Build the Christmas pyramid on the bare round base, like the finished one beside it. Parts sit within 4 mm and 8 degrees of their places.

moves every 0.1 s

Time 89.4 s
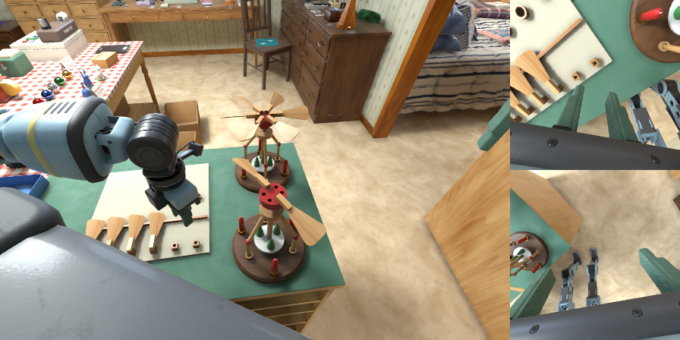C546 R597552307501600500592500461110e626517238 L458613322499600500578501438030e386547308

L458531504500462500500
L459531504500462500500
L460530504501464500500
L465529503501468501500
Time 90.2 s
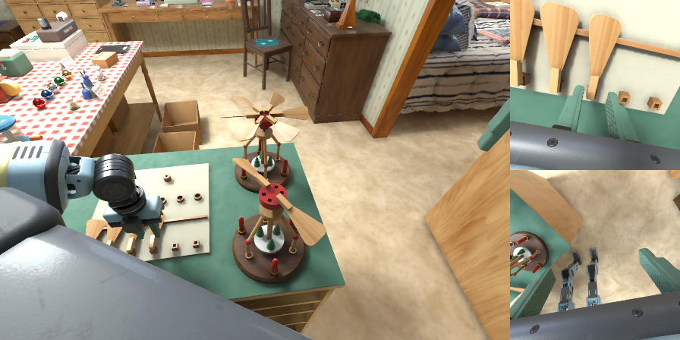C546 R597552307501600500592500461110e626517238 L433636324499600500599501512030e371549292

L498509500500498500500
L500504500
hold
hold
L500505500
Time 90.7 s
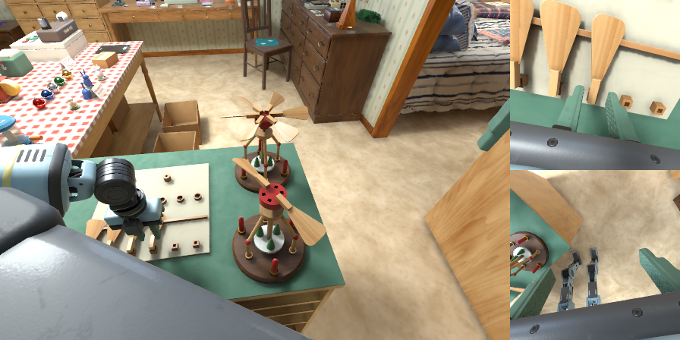C546 R597552307501600500592500461110e626517238 L433638324499600500599501513030e371550292

L500509500
L500512500e504502505
L500512500e504500506
L500509500
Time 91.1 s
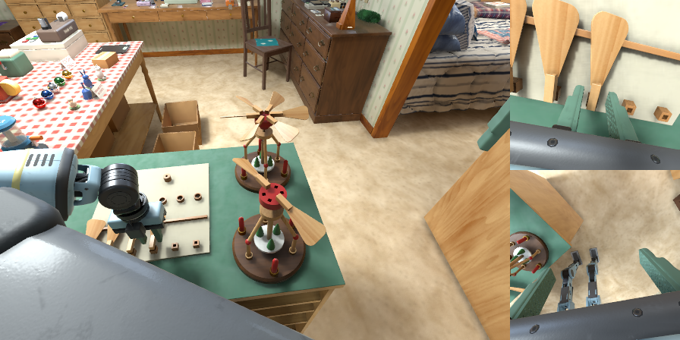C546 R597552307501600500592500461110e626517238 L433642324499600500599501513030e373551294

L500506500
L500503500
hold
hold
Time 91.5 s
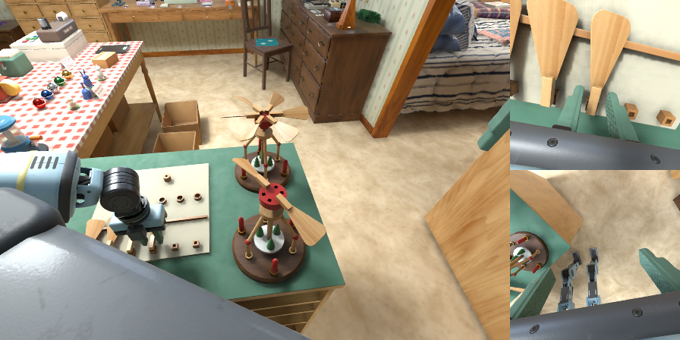C546 R597552307501600500592500462110e626517238 L433644324499600500599501513030e373551294

L500499500500500500470
hold
L500500500
hold
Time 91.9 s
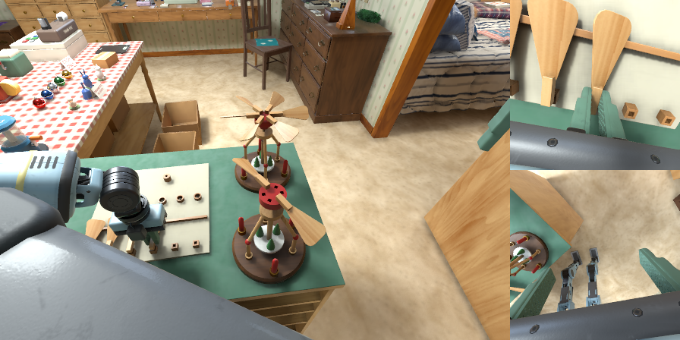C546 R597552307501600500592500461110e626517238 L433644324499600500599501513011e373551294

hold
hold
L500494500
L500486500
L503477501
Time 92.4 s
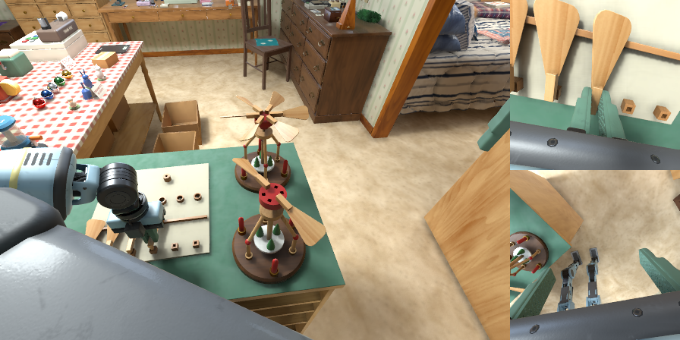C546 R597552307501600500592500461110e626517238 L433641324499600500599501513011e372550293

L507471501500501500500
L515464502500503500500
L523459502500505501500
L530456503500506501500
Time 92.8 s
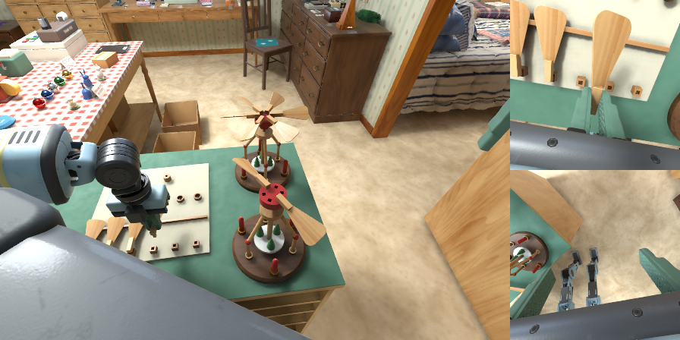C546 R597552307501600500592500461110e626517238 L439626325499600501600501509011e373548294

L534456504499507500500
L536457504499507500500
L536458504500507500500e523489526
L535458504500507500500
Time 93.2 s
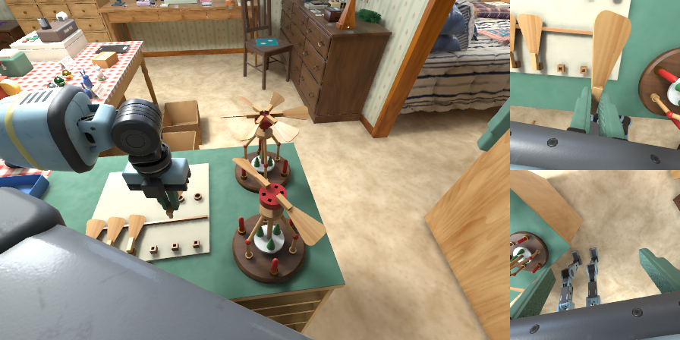C546 R598552307501600500592500461110e626517238 L455605327499600501600501498011e381545304

L535457504500507500500
L535458503500506500500
L536458504500506499500
L538460504500507499500
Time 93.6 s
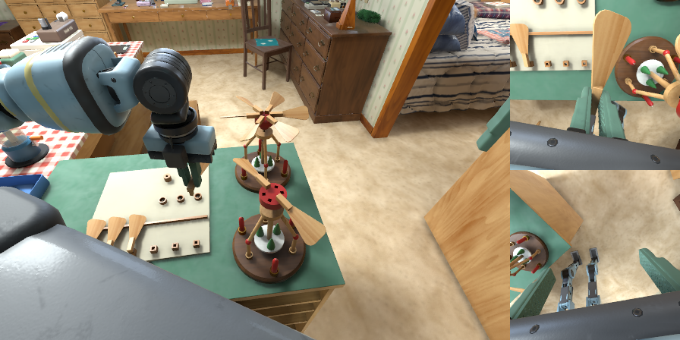C546 R598553307501600500592500461110e626517238 L471587329499600501599501488011e393539315

L541465504500508500500e539480522
L547477505500510500500
L552489506500511500500
L555496506500511500500
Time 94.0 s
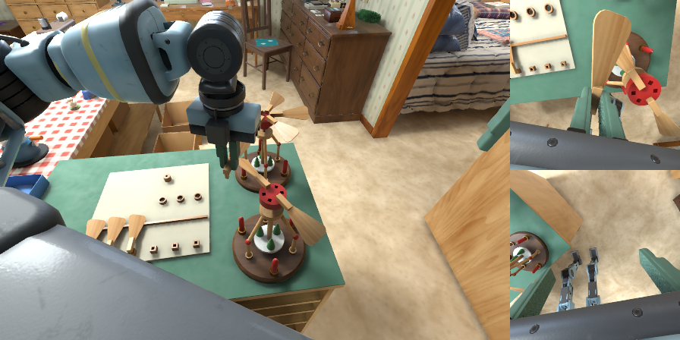C546 R597552307501600500592500461110e626517238 L488578330499600501597501475011e413533324

L555499506500510499500
L550502505500509499500
L543505505500508499500
L528512504501506499500e527502503
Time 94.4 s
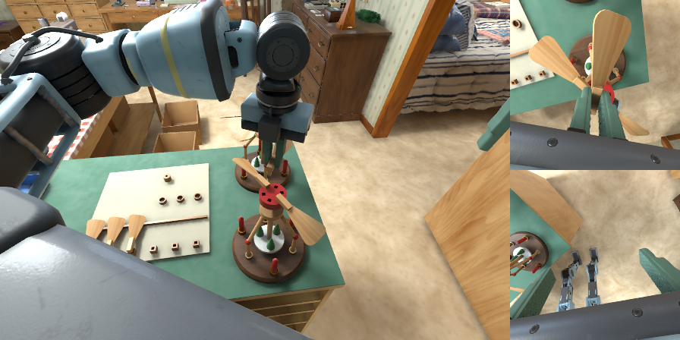C546 R597552307501600500592500461110e626517238 L510579333499600500593501462011e434533328

L515518502
L505516501
L501510500500500500500
L499505500
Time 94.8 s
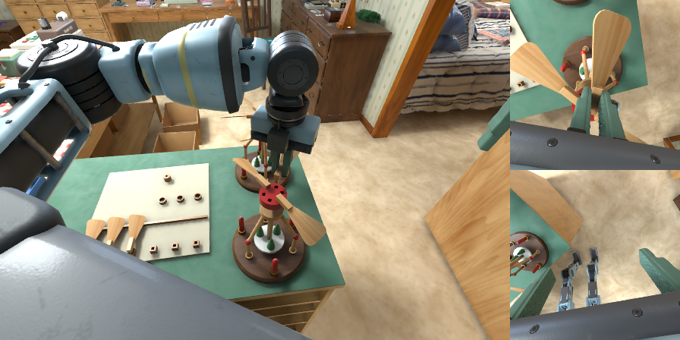C546 R597552307501600500592500461110e626517238 L514585333500600501592501460011e437535329

hold
hold
hold
L500502499
L500504498
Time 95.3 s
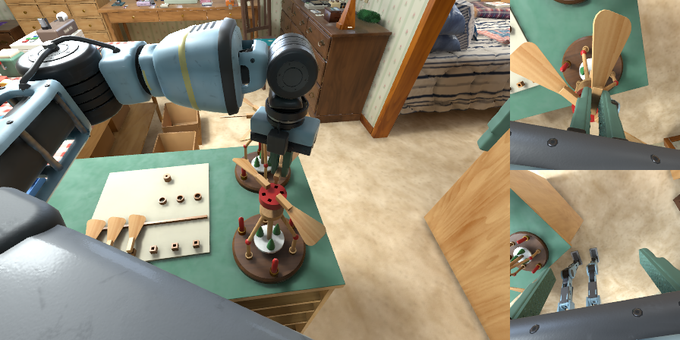C546 R597552307501600500592500461110e626517238 L514586333500600501592501460011e437536329

L500505498
L500505499
L500505500
L500505501
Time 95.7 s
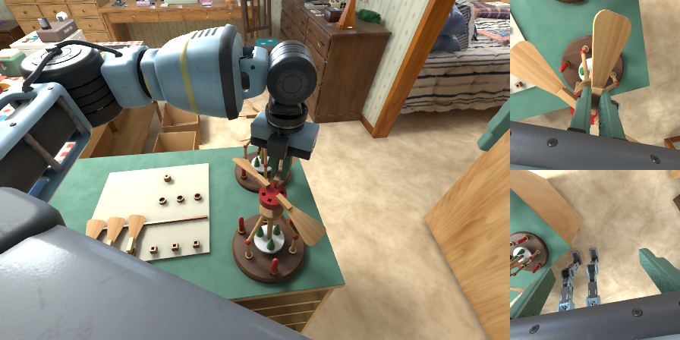C546 R597552307501600500592500461110e626517238 L514588332499600501592501460011e437537329

L500505501
L500504501
hold
hold
hold
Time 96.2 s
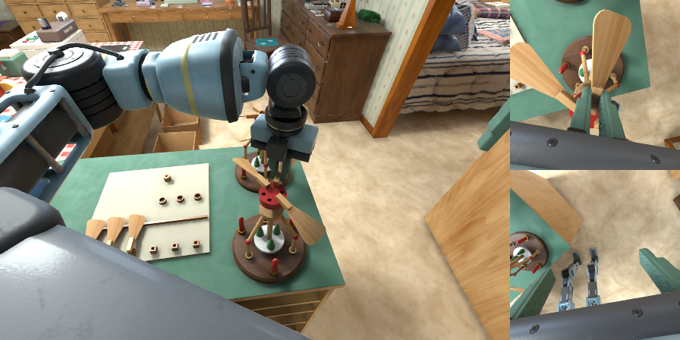C546 R597552307501600500592500461110e626517238 L514589333499600501592501460011e437538329

L500502500499500501500
L500505500497500501500
L500506500497500501500
L500505500497500501500
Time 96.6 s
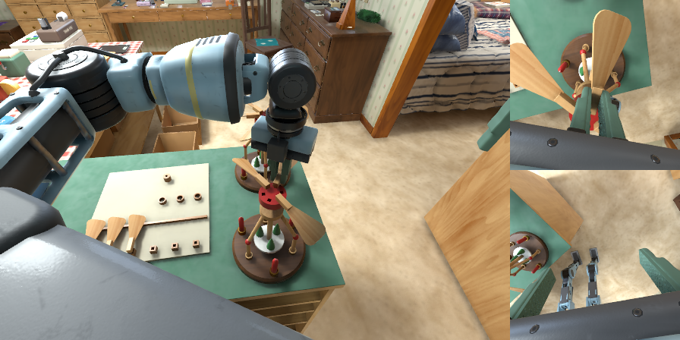C546 R597552307501600500592500461110e626517238 L514591333498600497592501460011e438539329

L500503500
L500502500499500500513
L500500500500500500500
L500500500
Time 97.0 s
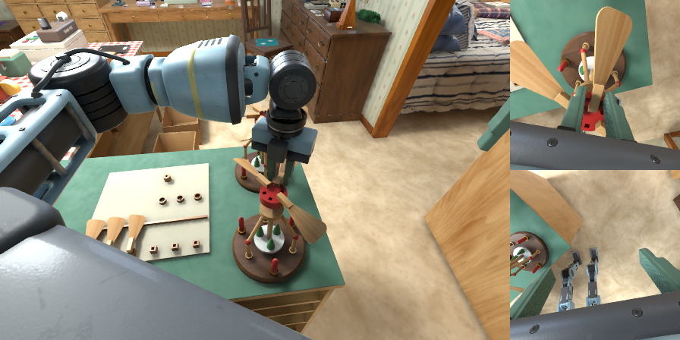C546 R597552307501600500592500461110e626517238 L514592333498600496592501460024e438539329

hold
L500499500
L500493500
L499485500
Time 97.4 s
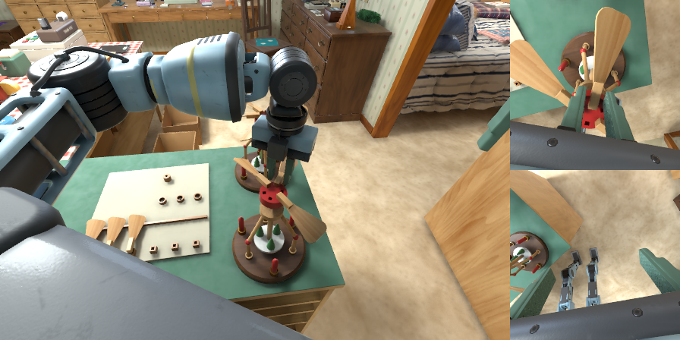C546 R597552307501600500592500461110e626517238 L514590333498600496592501460024e438539329

L491477499500498500500
L480475497500496500500
L464482496501494500500e465489495
L452494495501493500500e453495492
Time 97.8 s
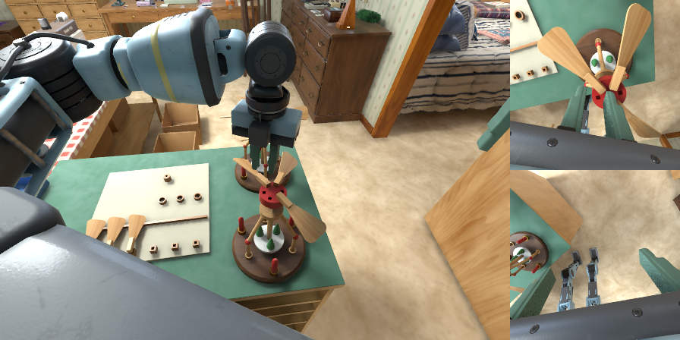C546 R598553307500600500592500461110e626517238 L502581332498600497594501466024e430535328

L448507495500492500500e448503489
L450518494500492500500
L453524495500492500500
L455528495500492501506
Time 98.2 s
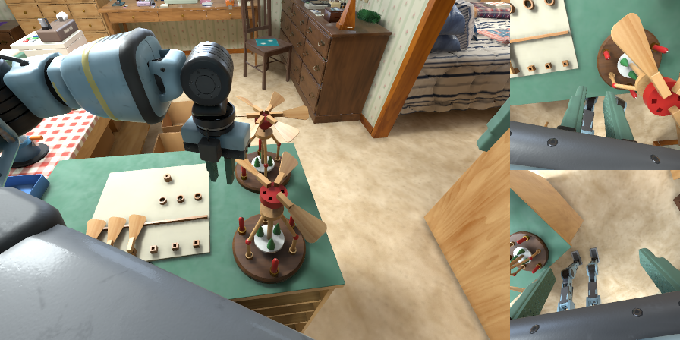C546 R598553307500600500592500461110e626517238 L482589330499600497597500478026e408538323

L455531495500492501500
L454531495501493500500
L454531495501493500500
L455531495501493500500
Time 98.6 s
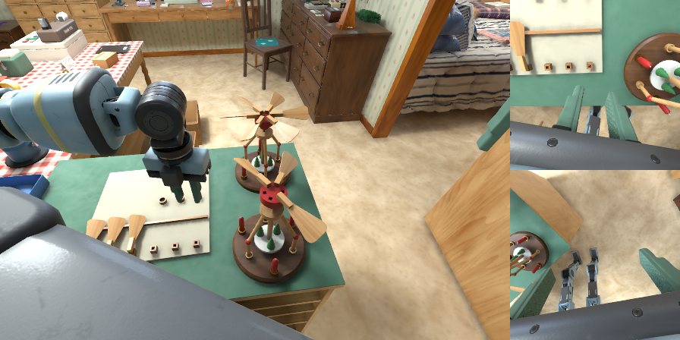C546 R598552307501600500592500461110e626517238 L462603327499600498599501489030e390544312

L455531495501493500500
L455530495500492501500
L455530495500492501500
L455531496501493500500
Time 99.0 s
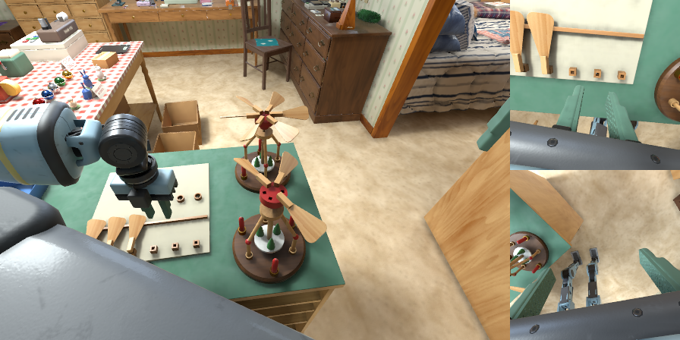C546 R598553307500600500592500461110e626517238 L445614326499600499600501499030e375547298

L455531495501493500500
L456531495501493500500
L460530496501493500500
L465529497501494500500
